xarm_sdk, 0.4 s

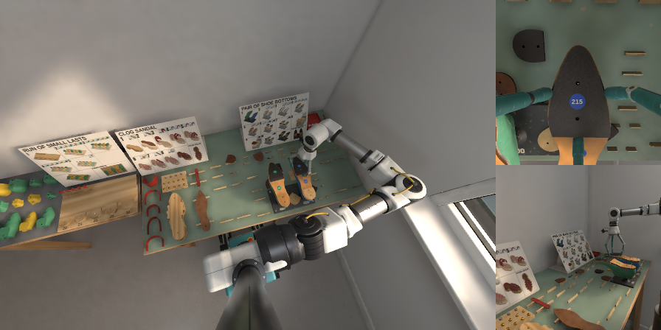R 356 -423 925, -8 -1 -100, -52 -85 5, 75, tips 0 -44 199, 38 22 199, -38 22 199. Base. Camera 52 -29 1879, 39 -11 -91, -29 -96 -1
arm.set_servo_cartesian([356.2, -422.8, 925.4, 177.3, 3.7, -31.7])
arm.set_gripper_position(364)
arm.move_thumb(0.0, -43.8, 199.0)
arm.move_index(38.2, 21.8, 199.5)
arm.move_middle(-37.9, 21.8, 199.4)
base.move(0.0, 0.0, 0.0)

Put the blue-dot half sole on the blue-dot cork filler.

arm.set_servo_cartesian([356.2, -422.7, 925.2, 177.2, 3.7, -31.7])
arm.set_gripper_position(388)
arm.move_thumb(0.0, -46.5, 199.0)
arm.move_index(39.8, 22.8, 199.5)
arm.move_middle(-40.2, 23.1, 199.4)
base.move(0.0, -0.1, 0.0)
